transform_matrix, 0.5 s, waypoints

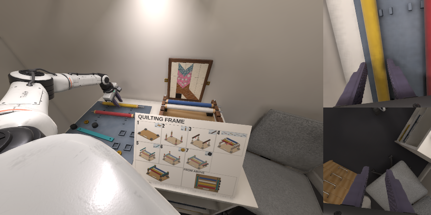R 320 -360 324, 0 0 -100, 61 79 0, 34. L 429 729 39, 29 18 -94, -80 -49 -34, 41. Base. Head 40 40. Camera 135 55 553, 58 49 -64, 64 -76 0
right matrix: -0.789 0.614 0.004 0.320 0.614 0.789 0.003 -0.360 -0.001 0.005 -1.000 0.324; gripper: 0.034
left matrix: 0.519 -0.803 0.293 0.429 -0.855 -0.488 0.177 0.729 0.001 -0.342 -0.940 0.039; gripper: 0.041
base: 0.000 0.000 0.000
head: 0.700 0.700

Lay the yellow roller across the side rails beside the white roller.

left matrix: 0.517 -0.804 0.294 0.429 -0.856 -0.486 0.177 0.729 0.001 -0.343 -0.939 0.032; gripper: 0.001
